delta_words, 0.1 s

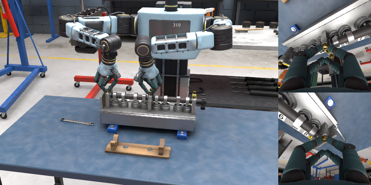R -157 526 1232, -17 96 24, -80 0 -60, 8, tips 18 -12 130, 19 12 131, -19 7 128, -19 -6 128. L 53 527 1197, 18 96 23, -79 0 61, 8, tips 18 13 130, 19 -11 131, -19 -6 128, -19 6 128. Base. Camera 1516, 0 41 91, 100 1 0

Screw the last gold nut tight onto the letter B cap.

R right 9 away 4 cw 37 close 8t500507497i500487495m500495498r500505498 L right 6 near 8 cw 38 close 8t500493497i500512495m500505497r500495498 B500500500
